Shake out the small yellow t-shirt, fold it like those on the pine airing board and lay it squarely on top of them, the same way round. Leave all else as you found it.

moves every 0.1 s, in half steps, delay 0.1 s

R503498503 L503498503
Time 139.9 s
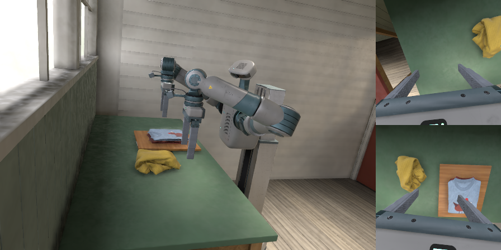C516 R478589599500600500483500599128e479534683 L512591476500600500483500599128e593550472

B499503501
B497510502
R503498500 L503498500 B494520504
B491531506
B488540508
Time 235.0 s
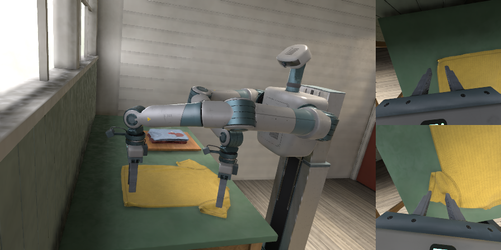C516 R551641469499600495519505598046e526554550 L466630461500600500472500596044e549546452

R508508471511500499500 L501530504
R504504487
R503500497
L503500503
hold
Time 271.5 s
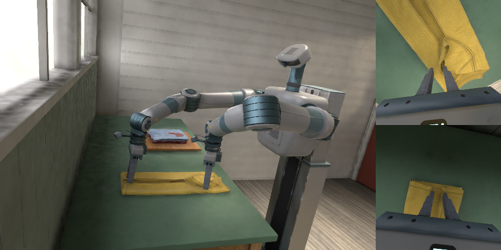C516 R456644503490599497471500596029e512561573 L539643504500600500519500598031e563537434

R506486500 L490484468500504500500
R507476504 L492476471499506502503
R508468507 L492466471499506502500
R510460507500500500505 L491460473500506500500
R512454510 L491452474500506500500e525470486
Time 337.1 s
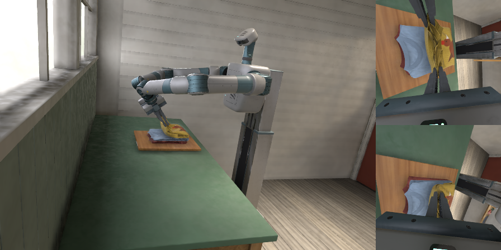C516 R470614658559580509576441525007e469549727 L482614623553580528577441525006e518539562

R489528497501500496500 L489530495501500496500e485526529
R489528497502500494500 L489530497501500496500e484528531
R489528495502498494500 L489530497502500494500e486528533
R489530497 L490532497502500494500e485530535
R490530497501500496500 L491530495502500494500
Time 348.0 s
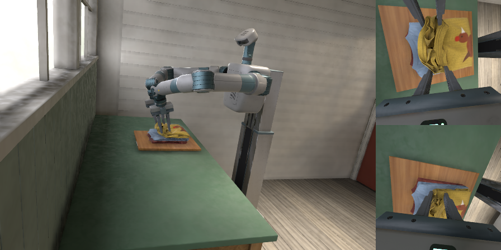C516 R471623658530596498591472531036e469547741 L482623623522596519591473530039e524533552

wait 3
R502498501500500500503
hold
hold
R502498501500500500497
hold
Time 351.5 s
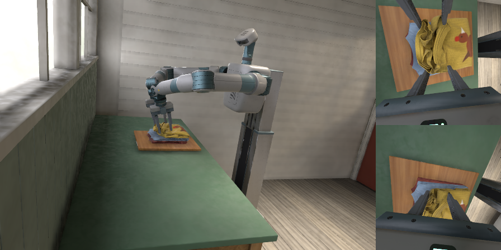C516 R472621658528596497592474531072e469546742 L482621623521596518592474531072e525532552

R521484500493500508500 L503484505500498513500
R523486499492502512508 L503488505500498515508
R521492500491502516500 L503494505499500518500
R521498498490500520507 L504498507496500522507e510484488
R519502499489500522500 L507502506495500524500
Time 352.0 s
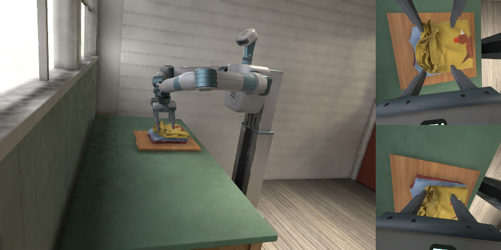C516 R476620657518598492594485531088e470544747 L482620624510598517594485531088e527529549

R516504501489500522500 L507504506494500525500
R513510500491500522500 L503508503494500525500
R506514500491500522500 L502514501492500525500
R502514499492500520500 L498514499494500521500e499498502
R498510499493500517500 L498512501495500515500e500494500
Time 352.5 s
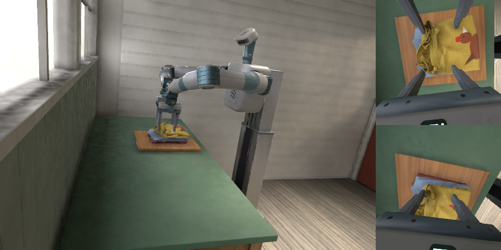C516 R478622657502599485595503532088e471545752 L483622625491599513595504532088e529527547

R494506498497500511500 L494506500497500510500e496498505
R487504496 L492502498498500506500
R480502492 L485500493
R472500489 L480500490
R466500488e497494489 L476500491
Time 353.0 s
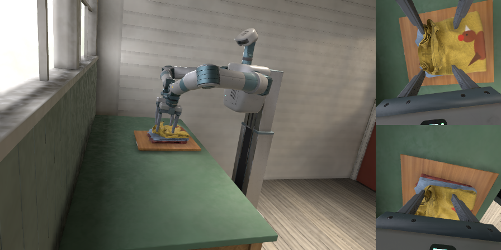C516 R474623656497599484594508532088e471546751 L480623624487598511594509532088e529526548

R462498488 L473498492
R462498488 L471498491
R462498488 L470498489
R462500487 L472500489
R464500487 L474500490
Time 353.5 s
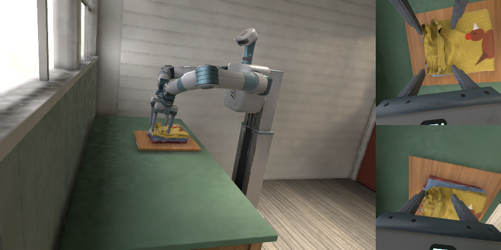C516 R466624654497599484595508532088e470545749 L473624622487599511594509532088e528527549

R468500488 L473502492
R469502491 L474502490
R469502491 L473502492
R469504491 L475502492
R471502491 L473502492
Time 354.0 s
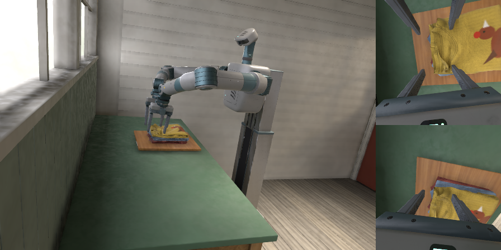C516 R458624651497599484594508532088e470545746 L467624620487599511594509532088e527529550

R471504491 L474504490
R470502489 L472502489
R470502489 L471502491e490506514
R468502488 L469502491e490506514
R466502490 L467502490e490508514
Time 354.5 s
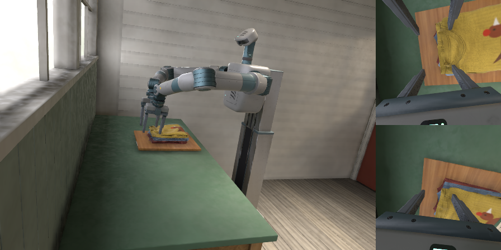C516 R451626649497599484595508532088e469546743 L461625618487599511594509532088e525530552

R464500489 L468502488e490512514
R464500487 L468502488e490514514
R468502488 L468500488e489512516
R468500488 L467498490e489510516
R474500490 L471498491e489510516
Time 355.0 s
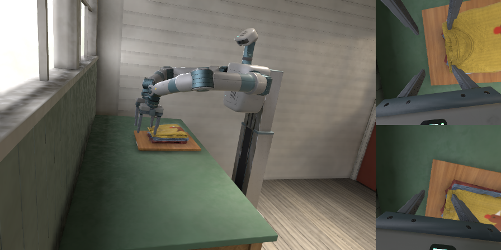C516 R443626646497599484595508532088e469547738 L453626615487599511595509531088e523531555

R476498491 L477498493e489506516
R483498495 L483496493e493508510
R484492497 L487492494e493508508
R488482498e500494492 L489482495e496500507
R490476499e498488491 L491478495
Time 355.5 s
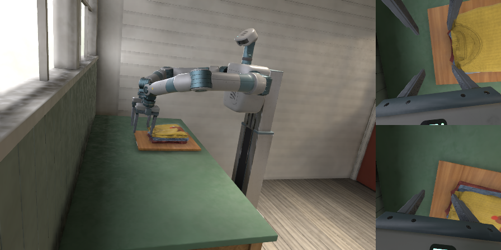C516 R438625645497599483595508532088e469546736 L448625613487598511594509532088e522532556

R491470502 L493470494
R491462503 L493462494
R493460504 L496458493
R497462503 L499462496
R499466504 L501468498
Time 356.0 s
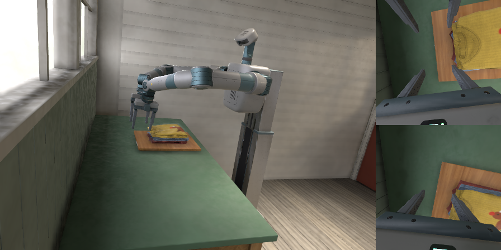C516 R437617645497599483594508532088e468542736 L447617612487598511594509532088e523528555

R499474502 L502474499
R501484502
R501492502 L502490501
L502496501
hold
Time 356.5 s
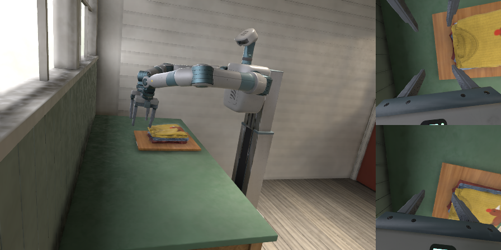C516 R436615645497599483594508532088e468540736 L447615612487598511594509532088e523527555

hold
R503488511500500500503 L507490492501500498503
R501476523502498499509 L512478481499498498509
R502462542505496497500 L523462465499496496500e513478483
R504450556506496495507 L532452455498496493507e522470475
R508442569506496493500 L541444446499494489500e528468469
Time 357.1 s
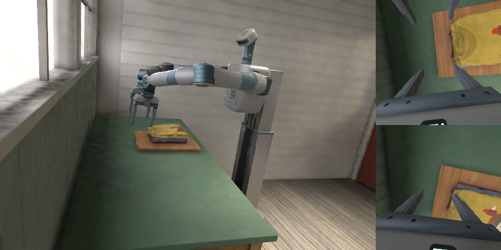C516 R436611650498599485594507533104e469537741 L449611608489599511594507533104e526523552

R512440579507496492506 L549442442499494489506e531470466
R515440582509492492500 L553442441499492489500e536470463
R519444583510490495504 L557444442499490489504e538470463
R524448580509486498500 L561448443497486491500
R528450581506482500503 L564450446495482494504
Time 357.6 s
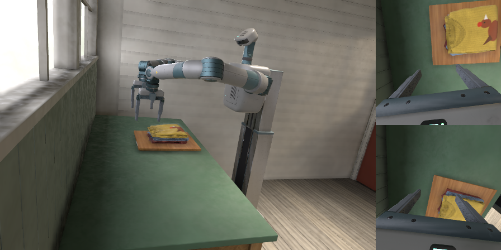C516 R439599667503599490592501538114e471530753 L460599595495599510592501538114e535515543

R534454581506480502500 L570454448493480496500
R537454584506478502504 L576454450493480496503
R544458584508478502500 L583458454493480494500
R550458584508478502503 L589458456495478494504e565470459
R556462584508478502500 L594462459495478496500e568472460
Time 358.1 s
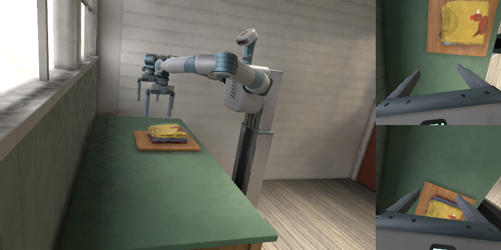C516 R446589685502600495585501552124e476525769 L475589584497600504586500552125e549509533

R559464582506480502503 L595464462495478496500e570474461
R559470576506482502500 L593470468495482496500
R553476566504484501500 L583476473495484494503
R543484551504488501500 L565484480497488497500
R531490536504490501500 L546490487497490497500
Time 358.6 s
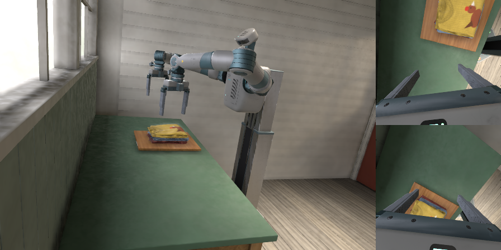C516 R459582702500600499576501564127e483522784 L496582576499600500576501564128e564505525

R519494520 L527494494
hold
hold
hold
hold
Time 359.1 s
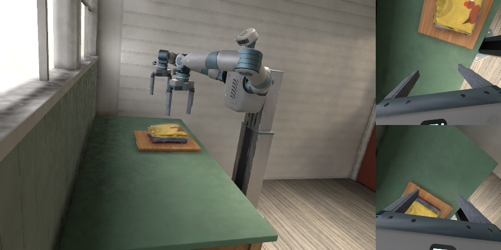C516 R461582705499600500575500566127e484522786 L499582575500600500575500566128e566504524

hold
hold
hold
hold
hold
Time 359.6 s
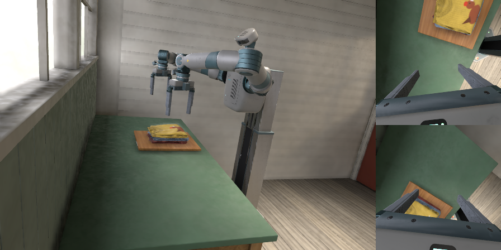C516 R461582705500600500575500566127e484522786 L499582575500600500575500566128e566504524

hold
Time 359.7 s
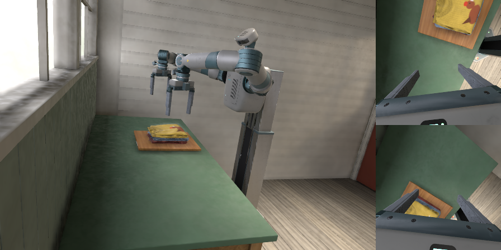C516 R461582705500600500575500566127e484522786 L499582575500600500575500566128e566504524

hold
hold
hold
hold
hold
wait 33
done
